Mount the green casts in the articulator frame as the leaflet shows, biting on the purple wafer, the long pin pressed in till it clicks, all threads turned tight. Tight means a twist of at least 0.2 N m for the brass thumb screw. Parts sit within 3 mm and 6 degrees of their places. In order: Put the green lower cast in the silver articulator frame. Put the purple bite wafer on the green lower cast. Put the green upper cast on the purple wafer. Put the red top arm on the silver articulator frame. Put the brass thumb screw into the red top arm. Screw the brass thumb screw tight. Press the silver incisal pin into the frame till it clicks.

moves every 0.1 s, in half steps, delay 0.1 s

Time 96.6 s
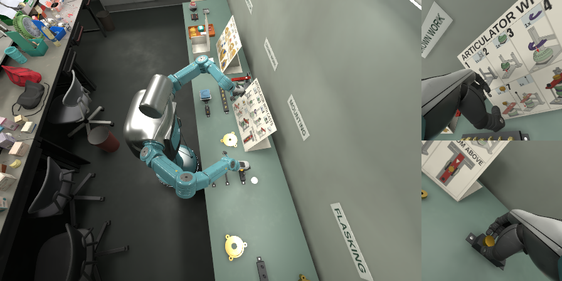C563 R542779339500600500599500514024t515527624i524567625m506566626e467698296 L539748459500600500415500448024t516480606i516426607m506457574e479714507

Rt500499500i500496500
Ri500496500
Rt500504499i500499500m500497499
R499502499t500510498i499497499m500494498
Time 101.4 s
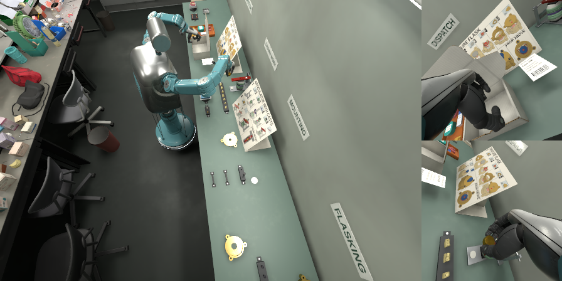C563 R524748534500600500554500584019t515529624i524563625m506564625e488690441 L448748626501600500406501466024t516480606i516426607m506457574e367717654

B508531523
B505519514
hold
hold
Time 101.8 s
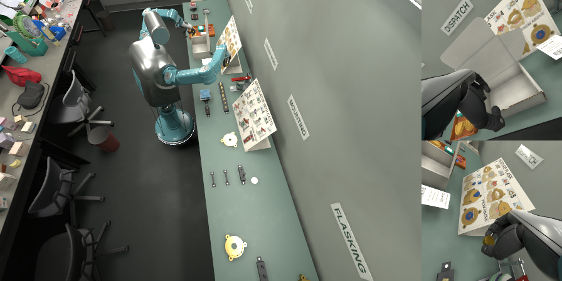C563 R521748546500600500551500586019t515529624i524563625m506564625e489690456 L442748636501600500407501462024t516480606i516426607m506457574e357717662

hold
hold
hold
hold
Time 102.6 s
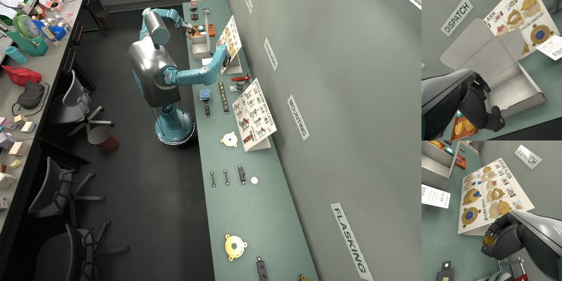C563 R521748545500600500551500586019t515530624i524563625m506564625e489690455 L443748635501600500407501462024t516480606i516426607m506457574e358717662

hold
R500500497
R503496489500502500500
R509492472500506500500
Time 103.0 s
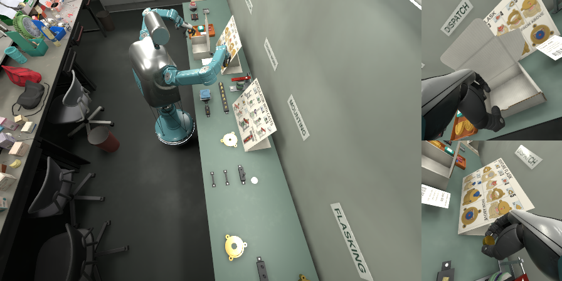C563 R522748544500600500552500586019t515530624i524563625m506564625e489690454 L443748635501600500407501462024t516480606i516426607m506457574e358717662

R515486452500512500500
R520482431500516500500
R519480416500520500500
R516482404500524500500e465528431
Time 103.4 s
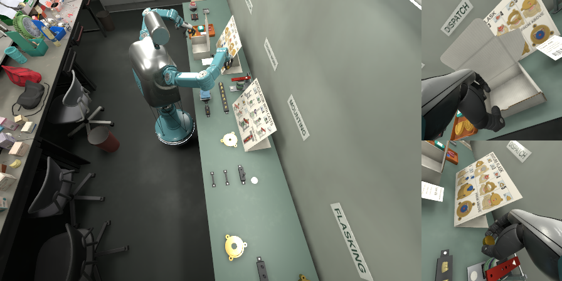C563 R525744531500600501561499579019t514530624i524563625m506564625e484694443 L443748635501600500407501462024t516480606i516426607m506457574e358717662

R510486401499526501500e462536431
R502492404497526500500e462548434
R496498409497524500500e464562440
R490504421497522500500e471576450
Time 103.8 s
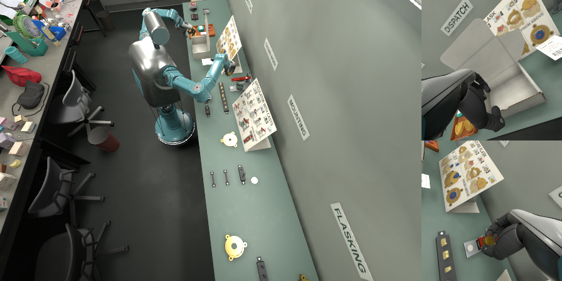C563 R526742510500600501575500567019t514530624i524563625m506564625e476705429 L443748635501600500407501462024t516480606i516426607m506457574e358717662

R483510433499522501500e478582466
R478514446499520501500e482588476
R474518461497516500500
R469520480497512500500e504594507
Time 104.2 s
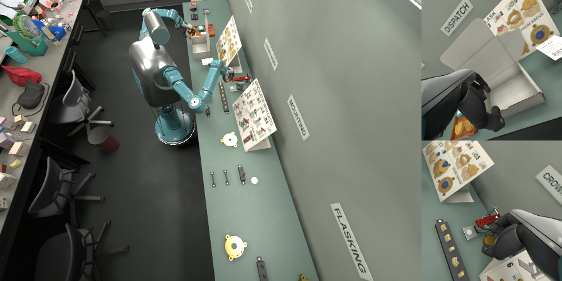C563 R521746499500600501583500555019t514530624i524563625m506564625e472724423 L443748635501600500407501462024t516480606i516426607m506457574e358717662

R468516498499508499500e515588524
R470512515500504500500e522566532
R477508519e519534526
R483502517e518518522
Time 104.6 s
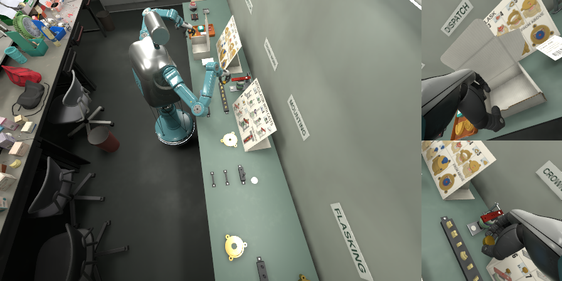C563 R515748500500600500585500552019t514530624i524563625m506564625e475738428 L443748635501600500407501462024t516480606i516426607m506457574e358717662

R488498514e515514519
R491498511e512510516
Re506504506
hold
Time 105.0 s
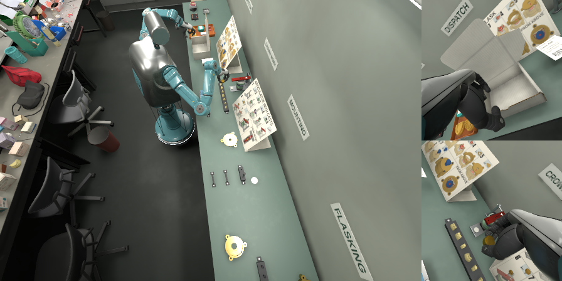C563 R513748502500600500585500552019t514530624i524563625m506564625e478741431 L443748635501600500407501462024t516480606i516426607m506457574e358717662

R500500500
hold
Rt502516496i499494498
R501500501500498500500
R507498504500492500500
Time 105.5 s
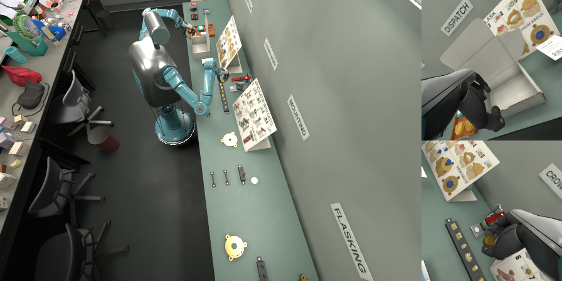C563 R514748503500600500585500553019t515530625i524563625m506564625e478741431 L443748635501600500407501462024t516480606i516426607m506457574e358717662

R517498509500484500500
R531498515500470500500
R542498521500460500500
R550496526500450500500
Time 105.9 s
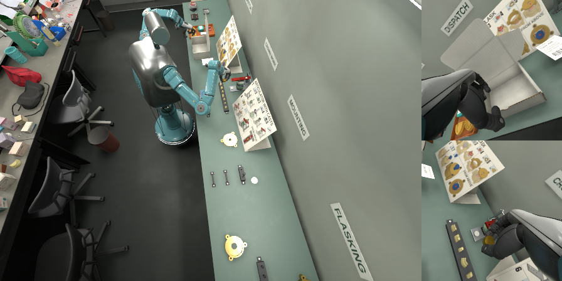C563 R519748505500600500573500569019t515530625i524563625m506564625e480740433 L443748635501600500407501462024t516480606i516426607m506457574e358717662

R556492529500446500500
R557492531501444499500
R557492531500442497500
R557492531500442497500
